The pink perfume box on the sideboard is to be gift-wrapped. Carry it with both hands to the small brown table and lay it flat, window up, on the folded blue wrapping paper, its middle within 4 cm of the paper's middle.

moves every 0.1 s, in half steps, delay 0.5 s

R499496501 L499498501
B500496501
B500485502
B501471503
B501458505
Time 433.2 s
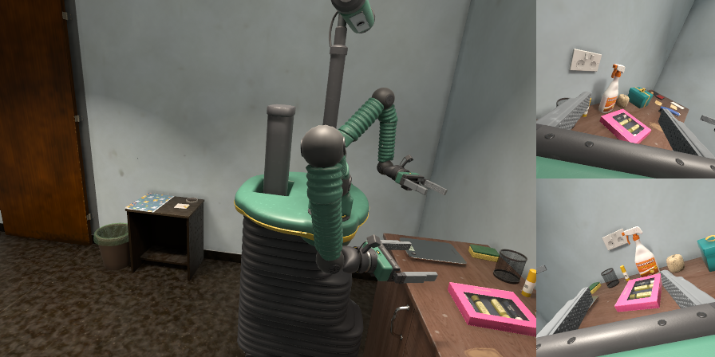C517 R614614439598507520518518403110e532533413 L670596536543510410411488456110e622513591

L494494480 B501448506
B501442507
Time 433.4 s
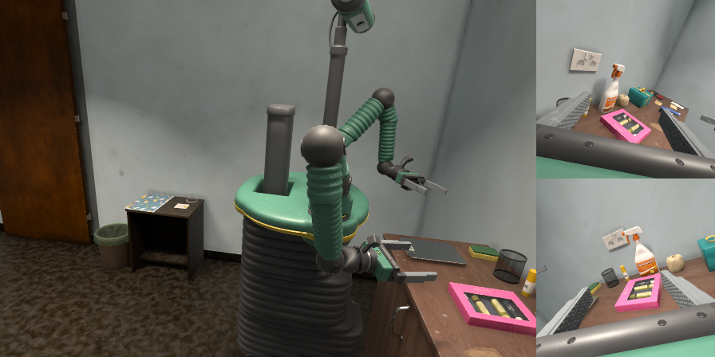C517 R614614439598507520518518403110e532533413 L670596536543510410411488456110e622513591

B501442507
B501446507
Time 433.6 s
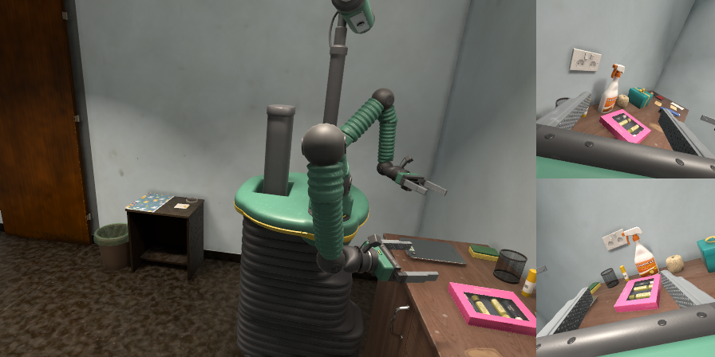C517 R614613437598507520519517403110e532533411 L669596534543509410411488456110e622513589

B501453506
B501463505
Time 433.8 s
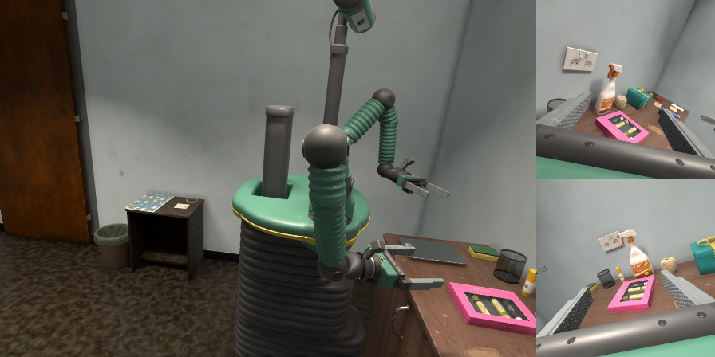C517 R614613427598507521519517403110e532533402 L668596525544509411412488455110e620513580

B500475503
B500489501
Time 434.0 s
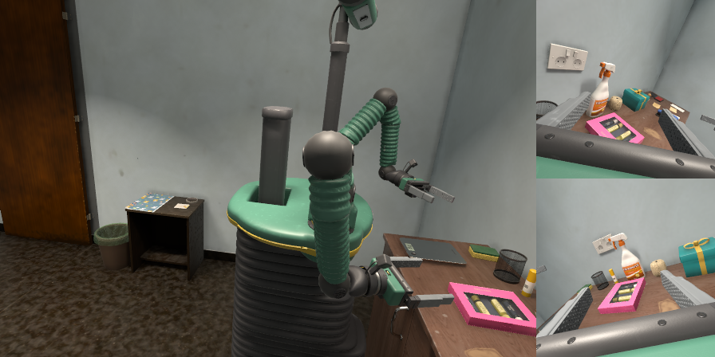C517 R612614413597507522520518404110e531533389 L665595511545510411412489454110e617513568

R499494513
hold
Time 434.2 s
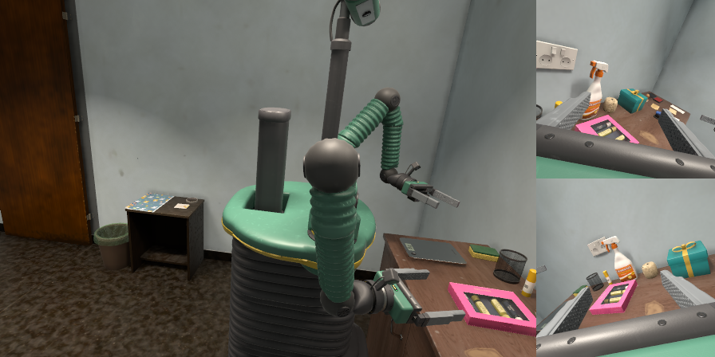C517 R611614401597507523522518404110e530533377 L663595499546510412412489453110e614513557

hold
hold
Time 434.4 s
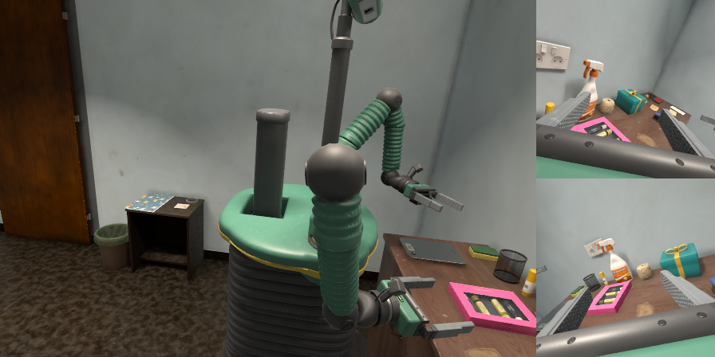C517 R611614394597507524522518404110e530533368 L662595493547510412413489452110e613513549

hold
hold
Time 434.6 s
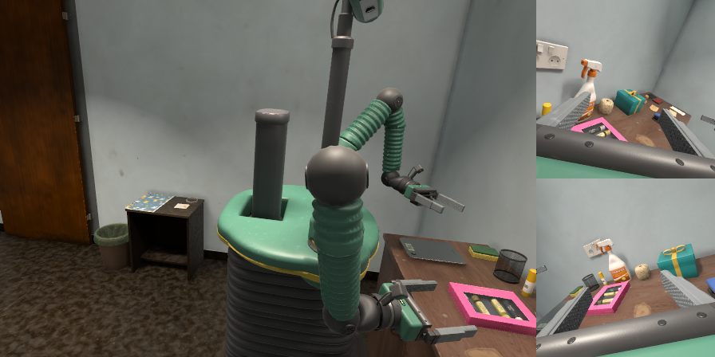C517 R610614392597507524522518404110e530533365 L661595491547510412413489452110e612513547

hold
hold
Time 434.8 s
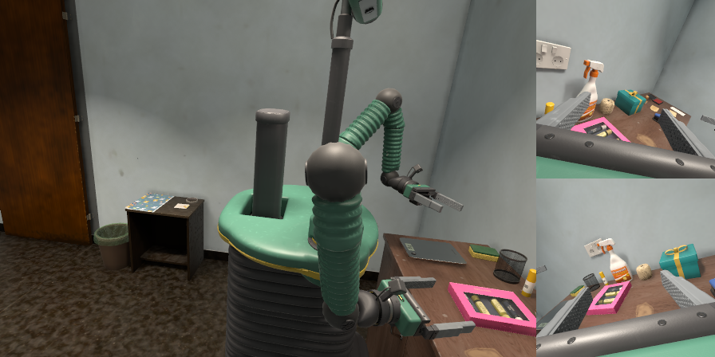C517 R611614395597507524522517404110e530533365 L662596494547509412413488452110e612514547

hold
R517502497494496506474 L500510500506500503474
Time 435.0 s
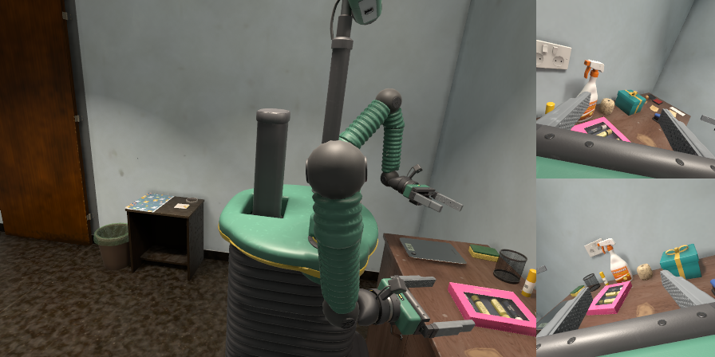C517 R611614395597507524522518404110e530533365 L662596494547509412413488452110e612513547

R539508491490492513500 L501524493514500505500
R562516490486488520500 L504540487521502510500
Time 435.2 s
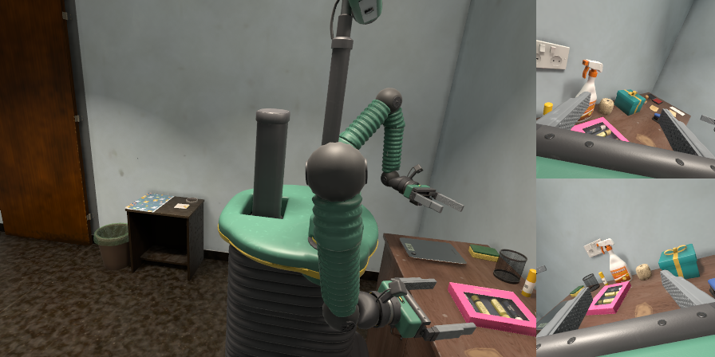C517 R610614393597507524522518404110e530533365 L662596492547510412413488452110e612513546

R576522493482486524500 L507550484527502512500
R581524503481486529500 L507554484530502512500
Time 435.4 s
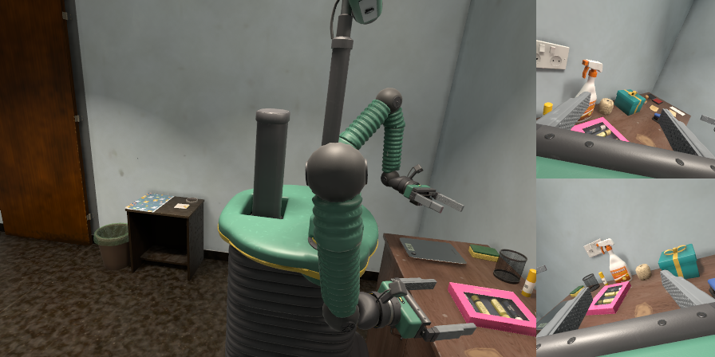C517 R610614394597507524522518404110e530533365 L662596493547510412413488452110e612513546

R581524517481486529500 L507552484530502512500
R575526531479484527500 L505552486531500514500
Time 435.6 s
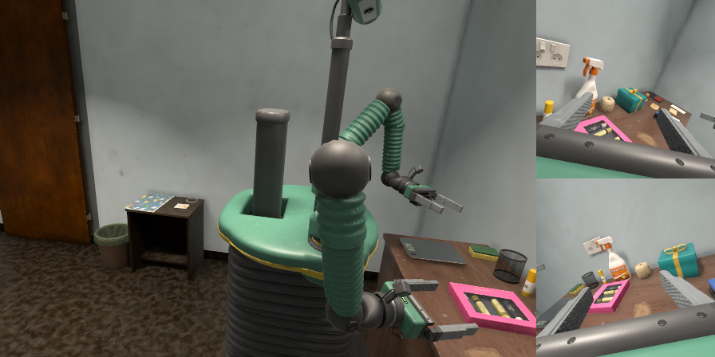C517 R614615393596512526524516404093e534531366 L662598492547515413413489452088e612513545

R570528543478484529500 L504554487531500514500
R562528554478486529500 L504554487531502514500
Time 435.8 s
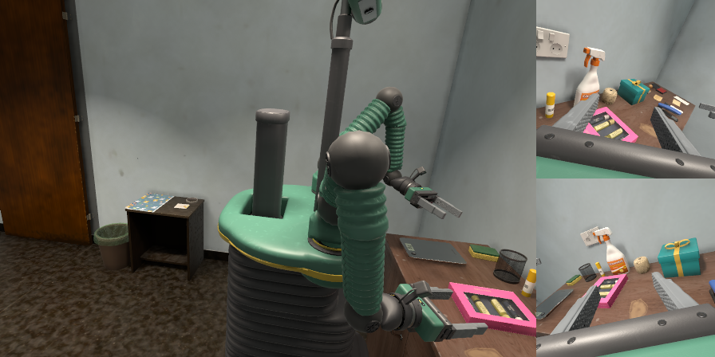C517 R620617392594519529527513405084e537529366 L662602491545522414413489452084e612512544

R556526563479486530500 L505552486530502512500
R549528570481484529500 L505552486531502511500
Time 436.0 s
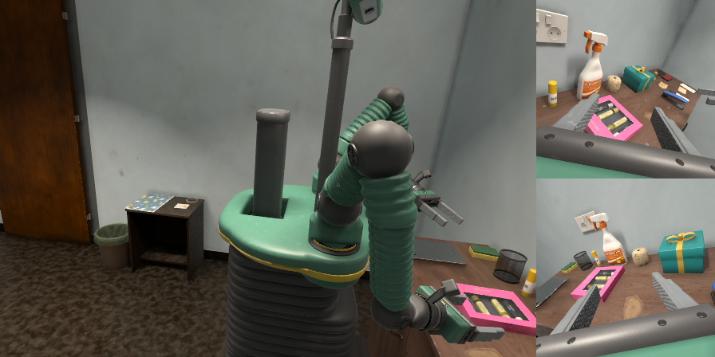C517 R629620392589531533531510406084e546524368 L664608489543533416413491451084e611511541

R544528573479484527500 L504552487533502512500
R537528574479484527500 L504552487531500514500
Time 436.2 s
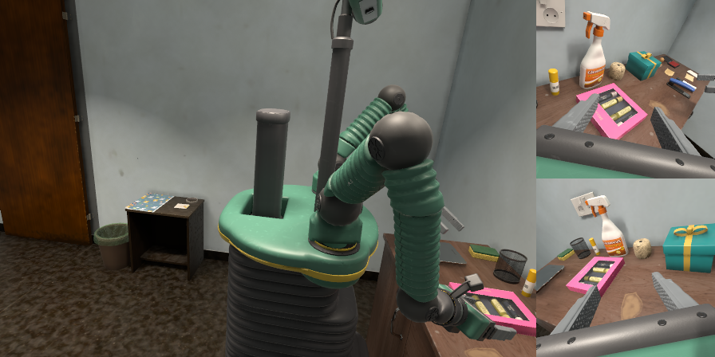C517 R637623396584541536537506407084e554521371 L664614487541544420413492451084e611510538

R532528576479486527500 L504550487530500512500
R530532576481486529500 L504550487530502512500
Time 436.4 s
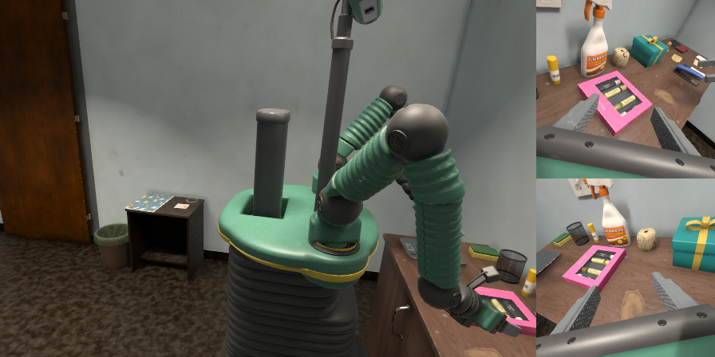C517 R645627404575555537542503409084e566516378 L665621485537557427413493451084e611510533

R527534573481484529500 L505550489530502512500
R522534563482486524500 L505542489528500511500
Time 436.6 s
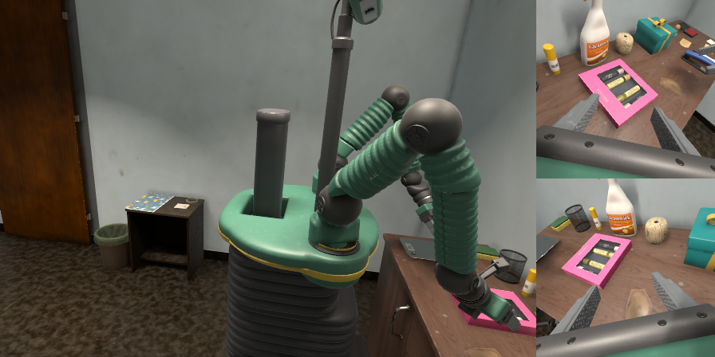C517 R649630409569562537546502411084e569515380 L666626484535564432413495451084e611510531

R516532549483488520500 L501536490524500510500
R510528535488492516500e539540491 L501526493517500505500
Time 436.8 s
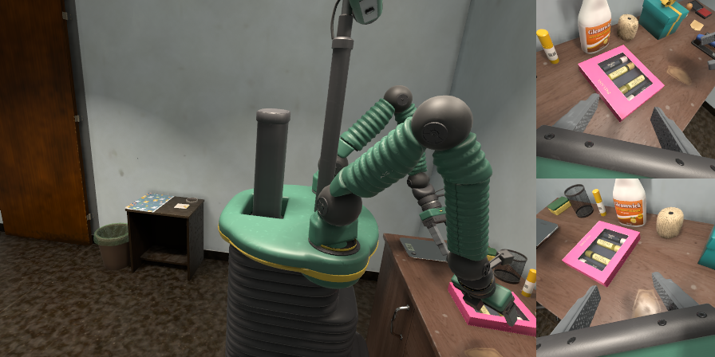C517 R653633417560572536551500414084e576514385 L666632482531573439413496451084e612510527

R506522520492494511500e532530498 L501518496513500504500
R502512513e520518500
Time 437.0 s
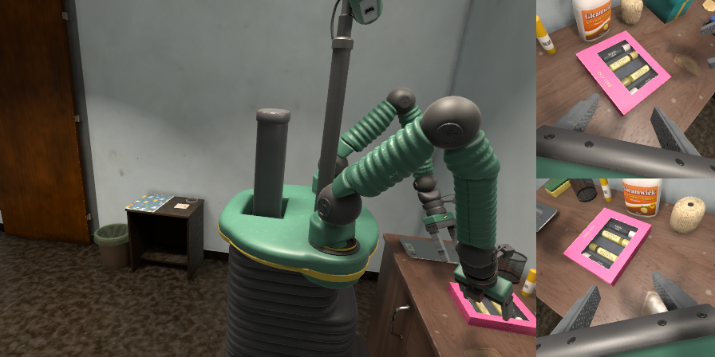C517 R656637425550580534556500417084e583514390 L667637481527580447413497451084e614512524

hold
hold
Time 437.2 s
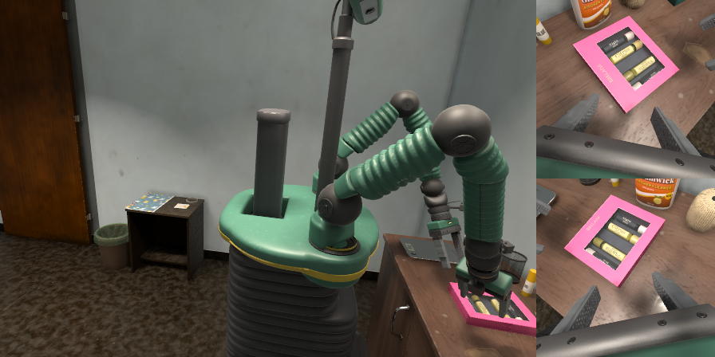C517 R659641431541586531560500420084e588518390 L668642479524586455413499451084e615514520

hold
R497498500
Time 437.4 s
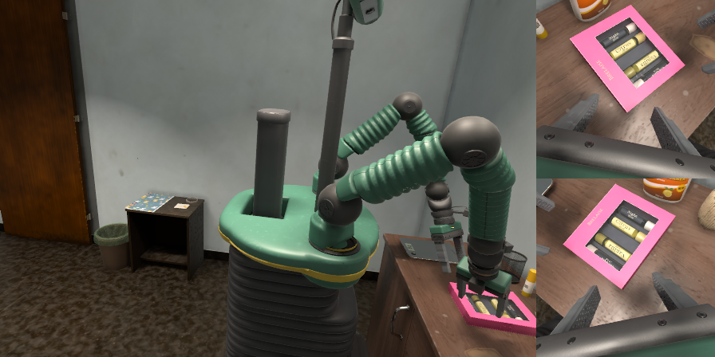C517 R660644434536589528562500422084e593522388 L668645479522589460413500451084e616515516

hold
hold
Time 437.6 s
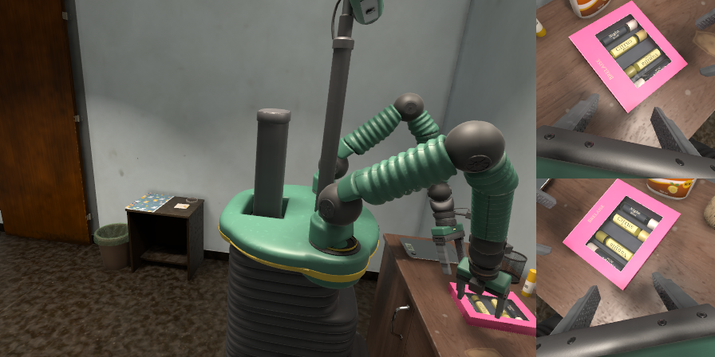C517 R660645435534590528563500423084e595524388 L669646478521590462413500451084e617516514

L496496501
hold
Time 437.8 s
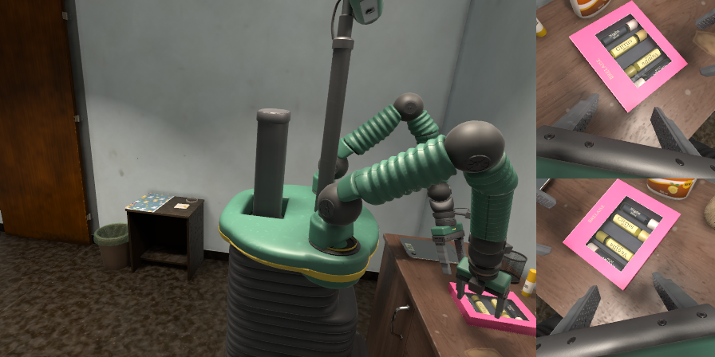C517 R660645435534590528563500422084e595524388 L668645478521590462413500451084e617516514

hold
hold
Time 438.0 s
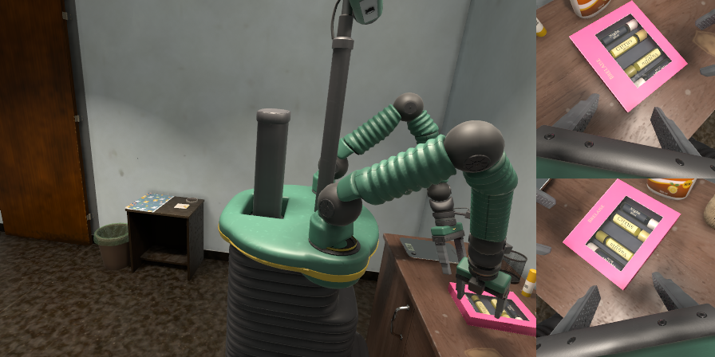C517 R660645435534590528563500422084e595524388 L669645478521590462413500451084e617516514

R506514506500498500517 L503514494500502500517
R516532510500496500500 L508532486
R521552512499494501500 L514552480500504500500
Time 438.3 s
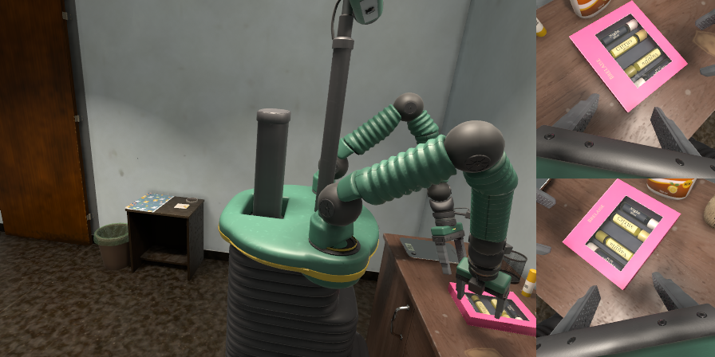C517 R660645435534590528563500422084e595524389 L668645478521590462413500451084e616515514

R523560517499492501500 L515562476500506500500
R520556517499494499500 L512558479
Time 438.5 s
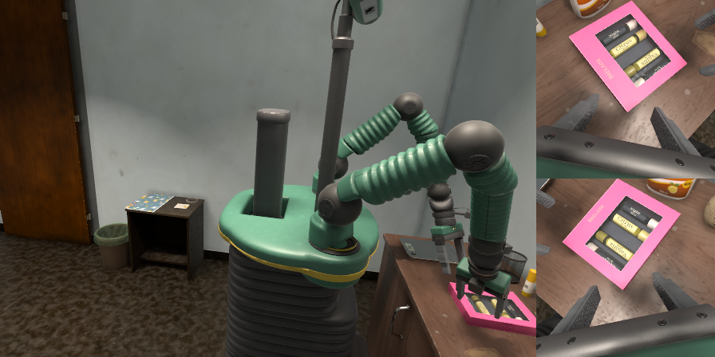C517 R660645435534590528563500422084e595524389 L668645478522590462413500451084e616515514

R514544514500496497500 L507544482500504500500
R510522513 L504524487
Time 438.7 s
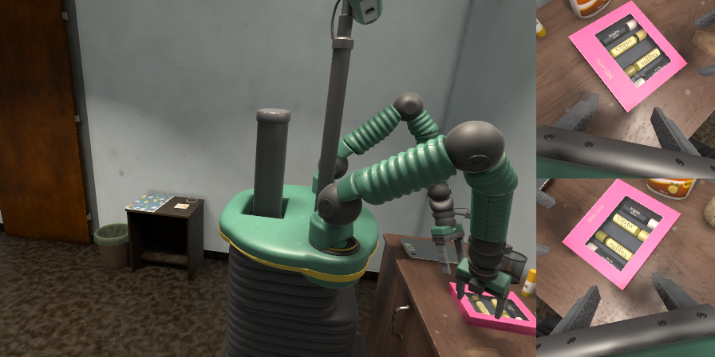C517 R661646435534590528564500423091e596525389 L668646478521590462413500452088e617516514

R507506513500500500497 L503508486499500499497
R506498511 L501498487
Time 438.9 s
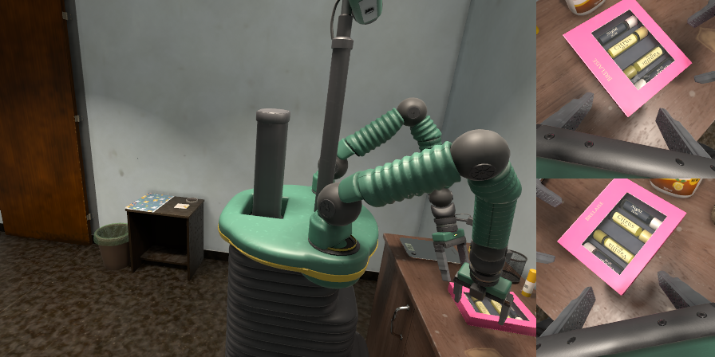C517 R663652436533590529565500424101e601529389 L670652476521590462412500453101e621521513

R503498511500500500497 L497496486500500500497
hold
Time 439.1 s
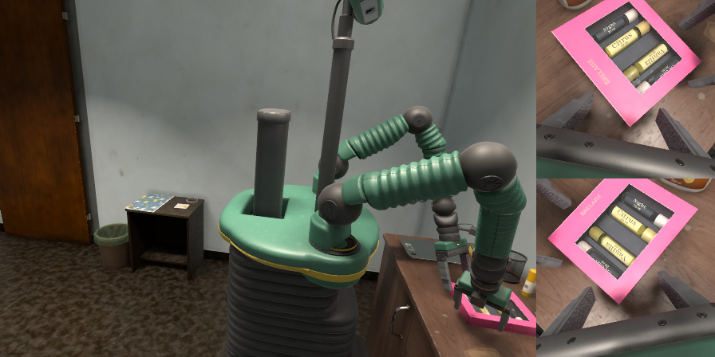C517 R666659438532590529567500426101e606534392 L672659473520590461411500454101e626527512

R502496513 L496496487
hold
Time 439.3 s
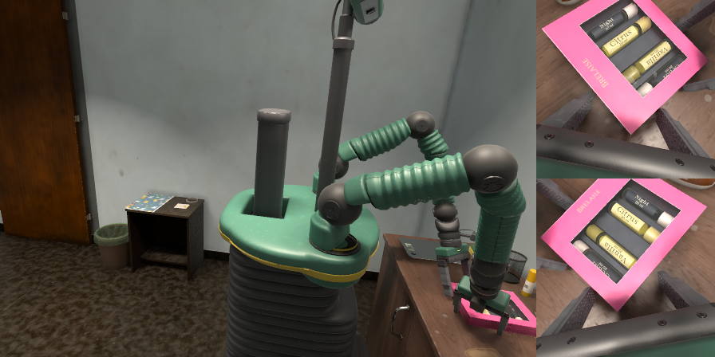C517 R667662439532590530568500427101e609535395 L672662472519590461411499455101e628530512

hold
hold
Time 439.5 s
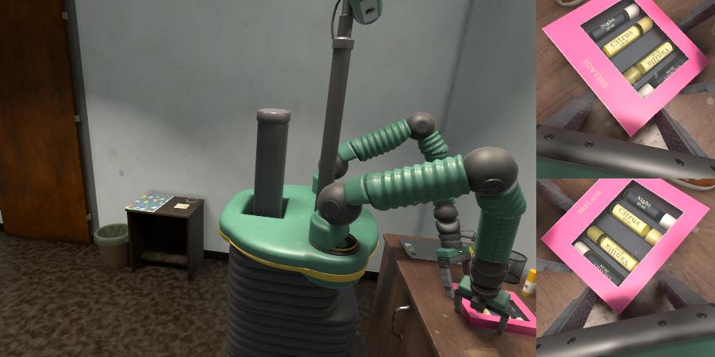C517 R667662440532590529568500426099e609536394 L673662471520590461411500454099e628530512

R502496513501498499497
hold
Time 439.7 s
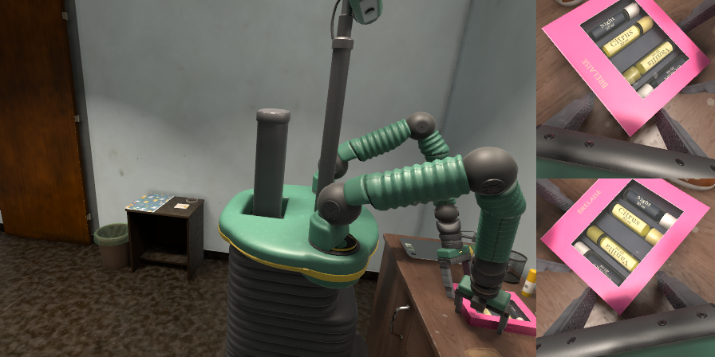C517 R668662440532590529568500426097e609536394 L673662471520591462411500454097e628530511

hold
hold
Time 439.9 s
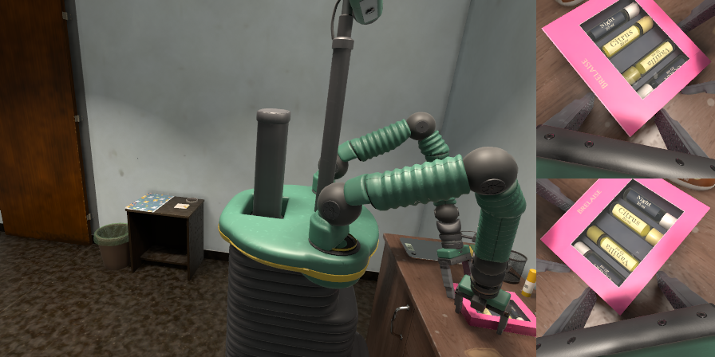C517 R668662440532590529568500426097e609536395 L673662471520591463411500454097e628530510

R500494511 L494494489
R500490511 L494490489
R500482511 L494482489
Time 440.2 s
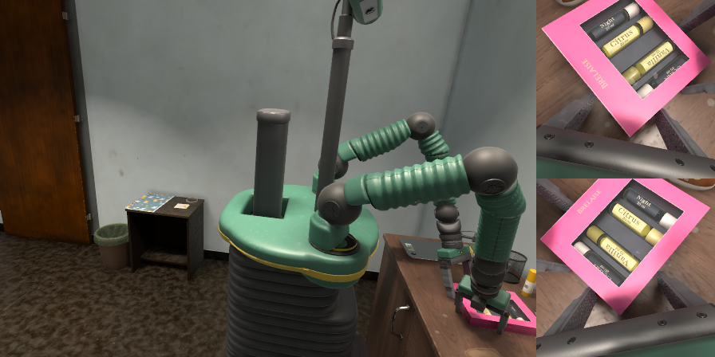C517 R668662440532591528568499426097e609536395 L673662471520591463411500454097e628530510

R499470513 L493470490
R496454513 L490454490
R493438513503496497500 L487436490
R487428513 L479426490497502500500
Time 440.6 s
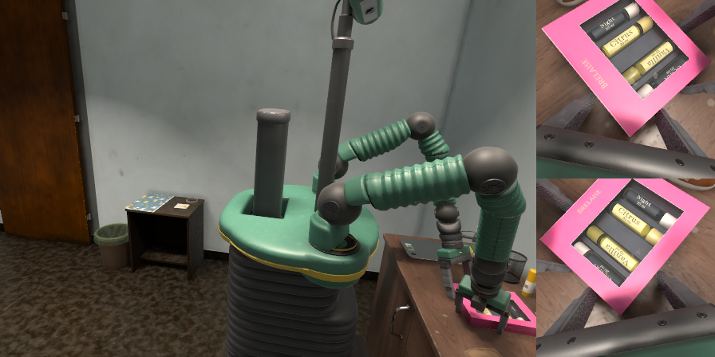C517 R668662440531591528567500426096e609536395 L673662471520591463411500454097e628530510

R480424514 L472424492497500500500
R475432515503494497500 L467430493
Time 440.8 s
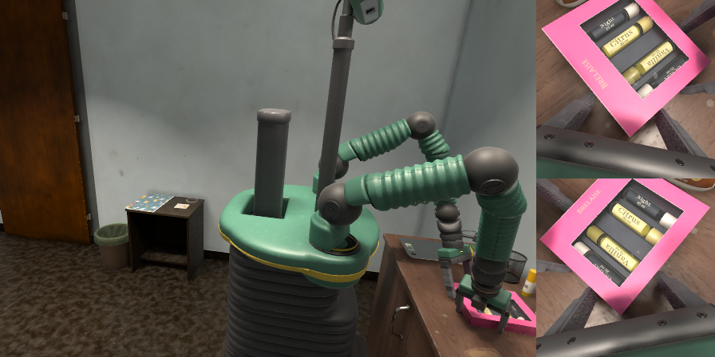C517 R668661440531591528567500426096e608536394 L673661471520591463411500454097e627529510

R471442516 L463444495496502501500
R471456516503496500500 L466458495
